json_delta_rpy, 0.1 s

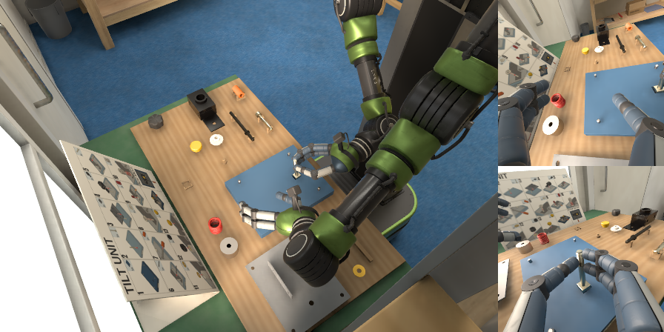R 421 64 97, 81 -53 -26, -56 -83 -4, 4, tips 0 -11 145, 12 10 147, -12 10 147. L 582 132 148, 17 -87 -47, -94 -1 -34, 91, tips 0 55 145, 12 -53 147, -12 -53 147. Base. Camera 793 457 886, -27 -49 -83, -85 53 -4

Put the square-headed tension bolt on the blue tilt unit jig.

{"right": {"position": {"x": 0.7, "y": -0.5, "z": -0.6}, "grip": 0.00}, "left": {"grip": 0.73}}
